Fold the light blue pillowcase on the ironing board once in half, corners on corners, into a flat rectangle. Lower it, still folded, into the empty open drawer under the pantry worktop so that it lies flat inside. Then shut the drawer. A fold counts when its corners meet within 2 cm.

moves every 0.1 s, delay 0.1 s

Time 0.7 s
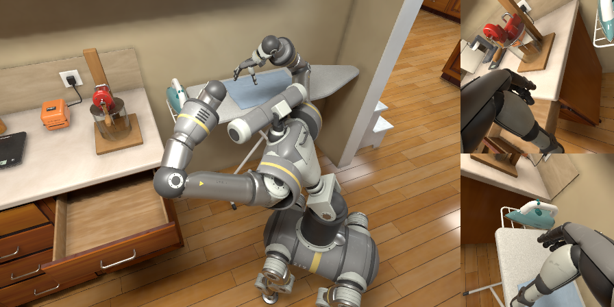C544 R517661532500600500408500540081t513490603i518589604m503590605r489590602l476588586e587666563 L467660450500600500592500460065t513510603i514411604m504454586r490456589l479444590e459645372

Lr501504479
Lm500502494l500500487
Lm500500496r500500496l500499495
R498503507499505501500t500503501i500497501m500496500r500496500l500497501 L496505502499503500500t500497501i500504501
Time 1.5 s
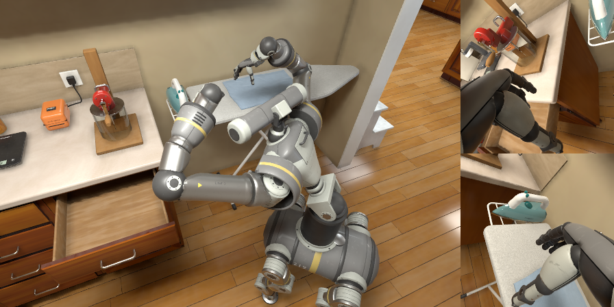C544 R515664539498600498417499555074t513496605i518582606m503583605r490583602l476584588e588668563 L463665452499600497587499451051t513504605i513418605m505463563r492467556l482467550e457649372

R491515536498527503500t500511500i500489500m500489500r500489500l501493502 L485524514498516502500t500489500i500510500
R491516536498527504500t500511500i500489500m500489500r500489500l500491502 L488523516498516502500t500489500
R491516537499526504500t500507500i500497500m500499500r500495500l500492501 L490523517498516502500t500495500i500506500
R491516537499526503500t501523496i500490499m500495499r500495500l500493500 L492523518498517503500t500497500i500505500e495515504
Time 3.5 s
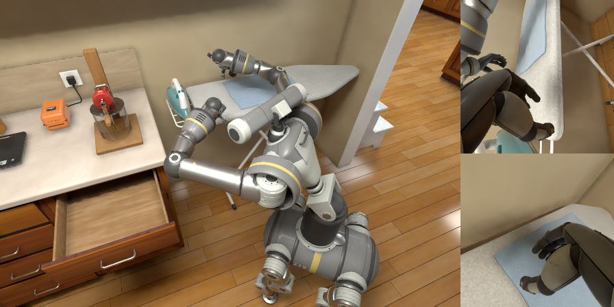C544 R495699612486597520575497566037t513515604i518564605m503564605r490565602l477566592e557675565 L485704522469590531445509417023t512485604i513436605m505463563r492467556l482467550e453678420

R495509514503512499500 L537505546506522505500e521499541
R495508512503512500500 L536503544506521504500e522485538
R496507510503510500500 L533502540506518504500e524488535
R496507508502508499500 L529502535505515504500e524496531
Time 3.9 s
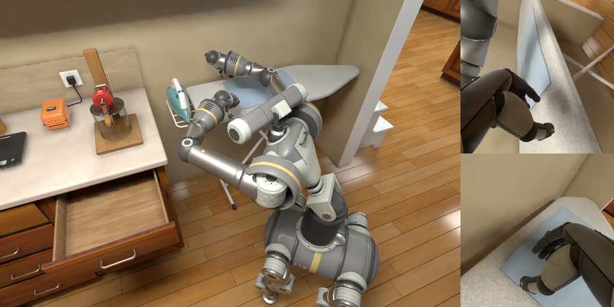C544 R493703618492596526587494549037t513515604i518564605m503564605r490565602l477566592e547676562 L502706544475584548420510441023t512485604i513436605m505463563r492467556l482467550e462677439

R497505507502507499500 L525501529504513503500e522499527
R498504505502506499500 L520501523504510502500e519503522
R498502504501504499500 L515500518503508502500
R499501502501503500500 L510499511502505501500
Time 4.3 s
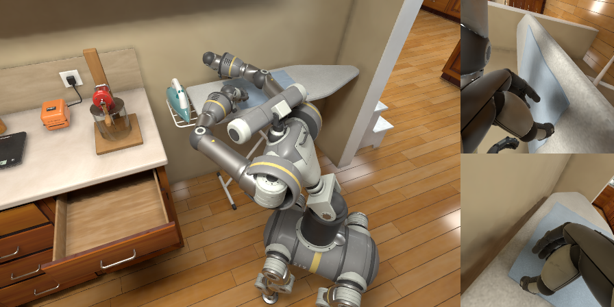C544 R491706622496595530592492539037t513515604i518564605m503564605r490565602l477566592e539676560 L513706557482580558409509459023t512485604i513436605m505463563r492467556l482467550e472677452

L504500504
R500500500500500500500
hold
R500500500 L500500500
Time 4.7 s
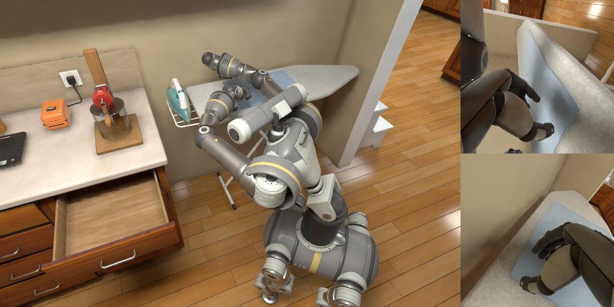C544 R491706622497595530593491537037t513515604i518564605m503564605r490565602l477566592e537676559 L516706560484579560408509463023t512485604i513436605m505463563r492467556l482467550e475679454

R500504502 L500504501500501501500
R501510504500501500500 L499511503
R502517505 L499517503500501500500
R502521505500501500500 L499520503500502500500
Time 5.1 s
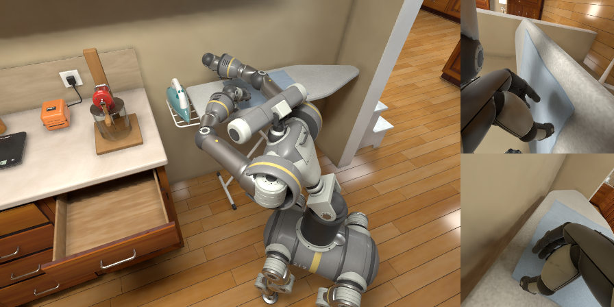C544 R492709623497595530593491536037t513515604i518564605m503564605r490565602l477566592e537677559 L516710561484578560407509464023t512485604i513436605m505463563r492467556l482467550e476680455

R501520503 L500520502
R500518501 L500518501
R500512500 L500512500
hold
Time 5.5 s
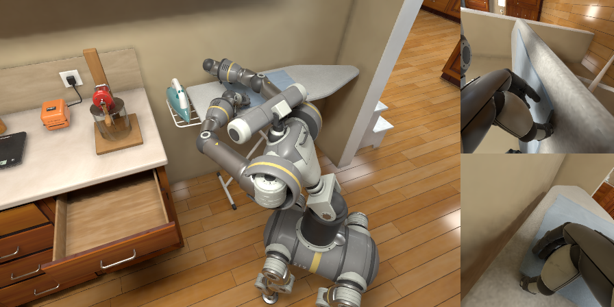C544 R492716624497595531593491535037t513515604i518564605m503564605r490565602l477566592e537681558 L516717562485578560407509465023t510485604i513436605m505463563r492467556l482467550e477686455

Lt504501501
L499504501499500500500
R500506501i500499500l500501500 Lt505500501i500501500
R500505501t499503500i500496500m500497500r499497500l500497500 Lt504496500i500504500
R500503501t499504500i500495500m500496500r499496500l500496500 L499503501t504495500i500506500e499497500
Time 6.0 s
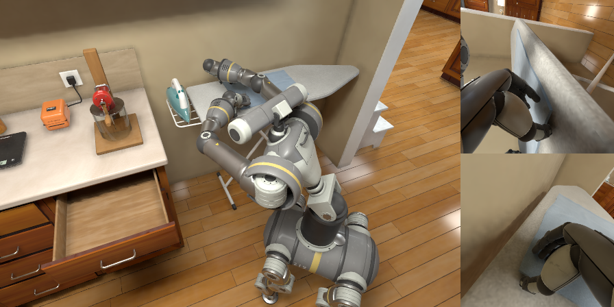C544 R492716624497595531593491536037t513515604i518564605m504564605r491565602l477566592e537681558 L516717561484578560407508465023t509485604i512436605m505463563r492467556l482467550e477686455

Ri500495500m500496500 L499502501
R499502501t499504500i500495500m500495500r499496500l500496500 Lt504495500i501507500
Rt499504500i500495500r499496500l500495500 Lt504495500i501507500
Rt500504500i500494500m500495500r499496500 Lt504495500i501507500
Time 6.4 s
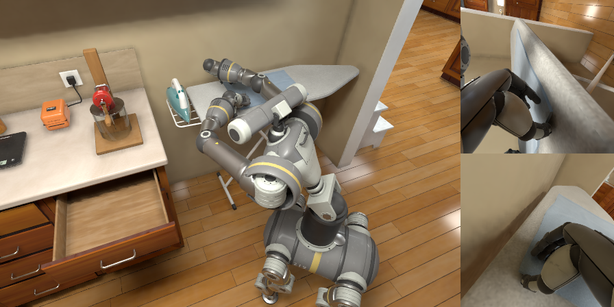C544 R492716625498595530593491535030t513518604i518558605m504562605r490563602l477562592e537681559 L516717561484578560407508465019t509483604i512440606m505463563r492467556l482467550e476685455

Ri500494500m500495500l500495500 Lt504495500i501508499
R498503500t500504500i500494500m500495500r500495500l500495500 Lt503495500i501509499
Ri500494500m500494500l500495500 Lt503495500i501509499
Rt500504500i500494499m500499499r500495500l500494500 Lt503495500
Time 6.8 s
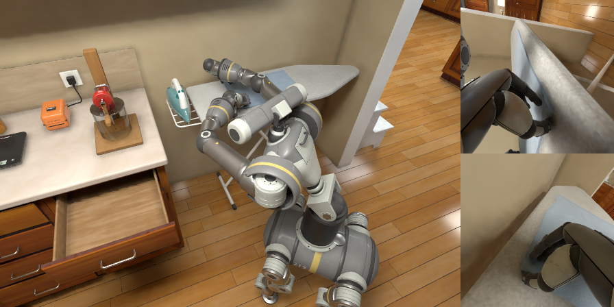C544 R492716625498595531593491535022t513521604i518551606m504559606r490562602l477556592e537681559 L516717561485578560407508465013t510480604i512444606m505463563r492467556l482467550e477685455

Rt500504500i500494499r499495500l500494500 Lt502495500i501508499
Rt500504500i500494500r499495500l500494500 Lt502495500i501508499
Rt500504500r500499500l500494500 Lt502495500i500503499
Rt500504500i500495499l500494500 Lt502495500
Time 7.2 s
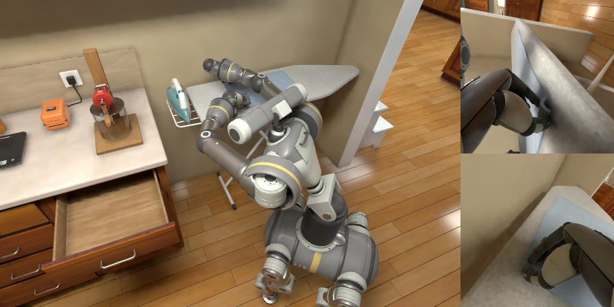C544 R493716625498595531593491535013t513526604i518545605m504559605r490560602l476549592e537681559 L516717561485578560407509465007t511475605i513448606m505463563r492467556l482467550e477685455

Rt500504500i500494498l501494500 Lt502495500
Rt500505500m500501500r500499500l501494500 Lt502494500
Rt500506500r499499500 Lt502494500
Rt500507499 Lt502494499
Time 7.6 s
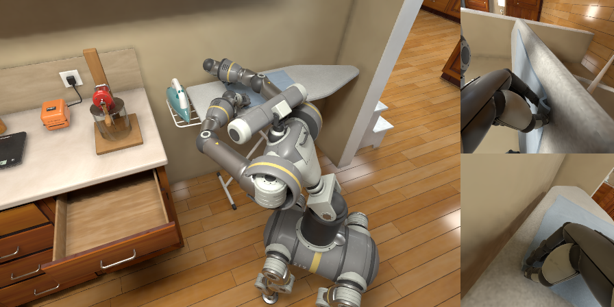C544 R492716625498595531593491535010t513528605i518542605m504559605r490561602l477542592e537681558 L516717561485578560407509465003t511471605i513447606m505463563r492467556l482467550e477685455

Rt500508499r499499500 Lt502493499
Rt501514495i498493497m500497499l500505500
Rt504531485i497483492m500492498r500496499l500507500 Lt502494500
Rt507543471i496474486m500487496r500494499 Lt501494499
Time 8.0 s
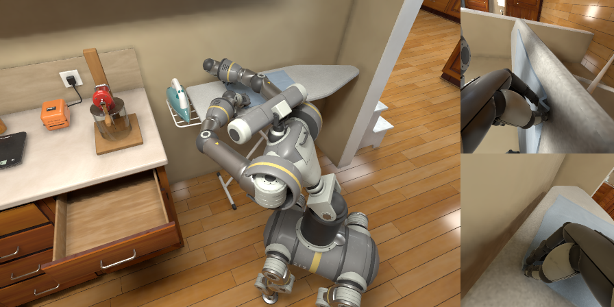C544 R492716625498595531593491535009t513530606i518543606m504560605r490562602l477540592e537681558 L516717561485578560407509465000t511467605i512446606m505463563r492467556l482467550e477685455

Rt508543469i497472484m500489496 L499503501t502493499
Rt508530476m500492497r500494499l500500499 Lt503485494i503516495m500500499r500500499
Rt508524481 Lt505469483i506532484m500500497r500500498l501500498
Rt508523482l500499500 Lt508458469i510543471r500500497
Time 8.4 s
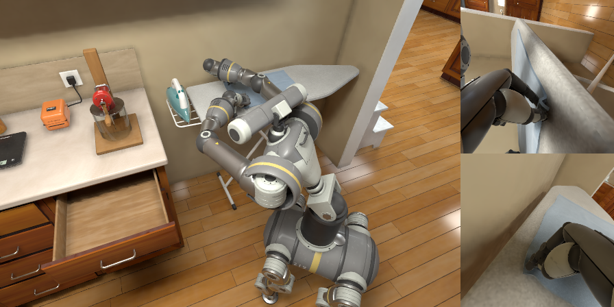C544 R492716625498595531593491535000t510550597i517533602m503554603r490560602l477546592e537681559 L516717562485578560407508465000t511465605i513446606m505463563r492467556l482467550e477685455

R496498499500498500500i498484489 L496498499t508458468i510542469m500500497
R491489497501493499500r500495499l500499500 L491489497t508459468m500500497r500500498l501500498
R486477494502487498500r500495499l500499500 L485477495t508461471i510540473r500500498
R481466491504483497500e505483502 L480466492t506467479i508535480m500500497r500500498l500500498e489475490
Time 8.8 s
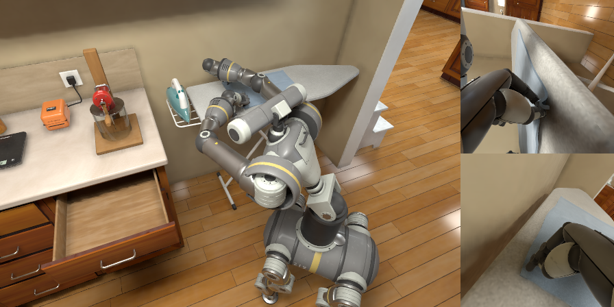C544 R490714624497595531591490540000t510550597i517532601m503555604r490555601l477545592e537680559 L514715561485579560407508465000t512461604i513448605m505463559r492467553l483467548e476685455

R476462489504481496500r500497500 L475461489t504474486i505529487r500500498l500500498e488466488
R472461488504480495500r500497500 L471460488500499500500t503480490i504523491m500500497r500500498e488467484
R470461487504480495500t508521484i499488492 L469460487500498499500r500500498l500500498e489468483
R469461486504480496500t507514489i499492495m501493498 L468460487501497498500t503478489i504523490m500500498r500500498e489473482
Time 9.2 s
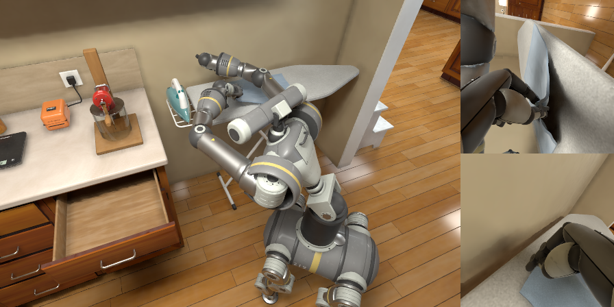C544 R480698620493593535576482563000t510551597i517532601m503555604r490552601l477544592e538673559 L503699557484578560407508465000t513463604i514449606m506463556r492467550l482467545e471672449

R468461485504480497500t505507495i500497498m501495499 L467461486501496497500m500500498r500499498l500499498e490477482
R467463485504482496500t504500500i501500500m501498500r500501501 L466463486501496497500e492478482
R466465484503483496500t502482508i502510504m500501501r500503502l500499500 L465463486501495497500m500499498e493482482
R465466483503483497500t502486508i503510503m500498501r500499501 L465464485501495497500r500499499l500499499e493487483
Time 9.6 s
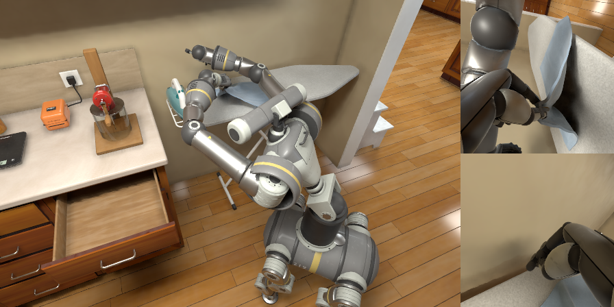C544 R466680613488592538552473581000t509549597i516534602m503554604r490551601l477544592e533665555 L489681551484578560409512460000t512463604i513449605m506463554r492466548l482466543e466660441

R466468484503484497500m500496501r500497501 L464467485502494497500e492491484
R467471485503487497500r500495500 L465471486502494496500
R471475486502489498500m500495500r500495500 L470475487501494497500r499499500
R477481489501492499500t501500500m500494499r500495500 L477480489501495498500
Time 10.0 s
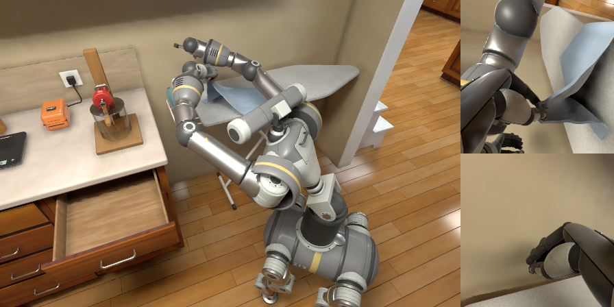C544 R450666606484591538531468590000t510536605i519543605m503551606r490549602l477544592e524658548 L473666544482577561414518452000t512463604i513449605m506462552r492465547l482465543e463656434

R485489493501495499500t501501500i500499500m500494500r500495500 L485488494501497498500
R493496497t501501500i499499500m500495500r500496500 L492496498r500499499
R499500500500499500500m500495500 L498500500
Rt503516493i498494497m500497498
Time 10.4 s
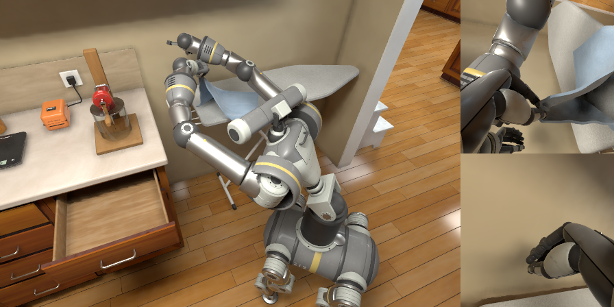C544 R443660603483591538522466591000t511535605i519543605m503545605r490543602l477543592e518655542 L466660541482577561417521449000t512463604i513450605m506462552r491465547l482465543e462655432

Rt506533481i498485492m501493495
Rt507537476i498482490m501492494
Rt505525485i499487493m500493496
R500501500t504513493i501493497m500494497
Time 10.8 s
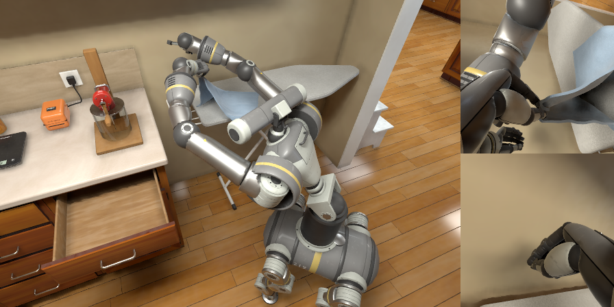C544 R443660603482591538522466592000t510543602i517541604m504546605r490542602l477543592e519655543 L466660541482577561417521449000t512463604i513450605m506462552r491464547l482465542e462655431

R500500500t502504498i502498500m499496499
Rt502497501i502502501m500499500
Ri500502501
hold
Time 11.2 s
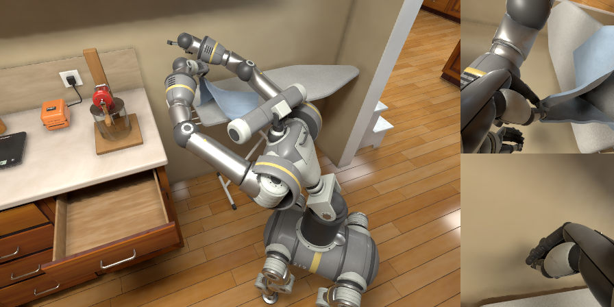C544 R444660603482591538522466592000t511542602i520542605m502546606r490542602l477543592e519655543 L466660541481577561417520449000t512463604i513450605m506462552r491464547l482465542e462655431

hold
R504504497498487498500t501499500i501500500l500501500 L504501499500498500500
R508508493496473497500t500492501i501506501m500504500r499506501l499506501 L508503498500496500500
R513510492495468497500t500480502i501515502m499513501r499513501l499514501 L511504498500496500500
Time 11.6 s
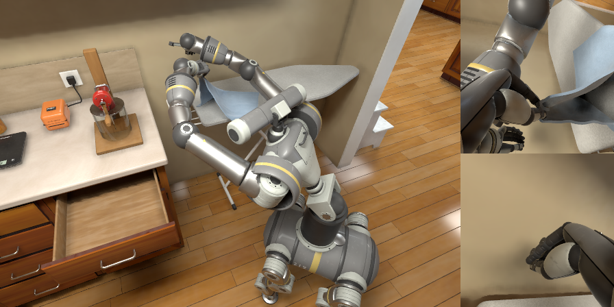C544 R444661602479592533509468594000t510540603i520543605m502546606r490542602l477544592e523656546 L467661541480577560418521447000t512463604i513450605m506462552r491464547l482465542e462654431

R512512488496467496500t500474501i500520501m500513500r500517500l499519500e546512527 L510505497500496500500
R510516487497466496500t501480501i499517500m501514500r500518499l500514500e542512522 L510506497500495500500
R511517487497466496500t501489500r501511499l501508499 L512506497500495500500
R511519486497466495500l501505499 L513509496500495500500
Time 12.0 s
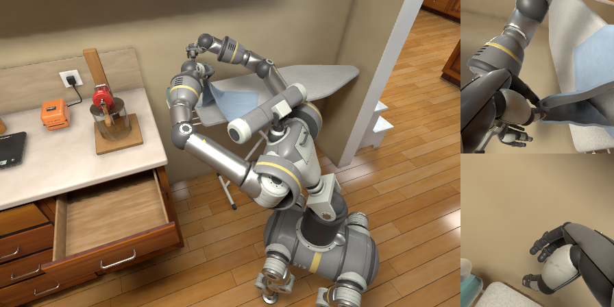C544 R449667596472595516460474588033t511516604i520563606m503561606r489561602l476562593e542661559 L472663539476577559422520441000t511464604i513450605m506462552r491464547l482465542e461652427

R510520484499466495500t501499500i499501500r500502500 L512509496500495500500
R511522482500466496500 L513509495500495500500
R511524481500466497500i498499499m500500499 L514510495500495500500
R510527480502467496500e518511505 L514512495500494500500e502490493
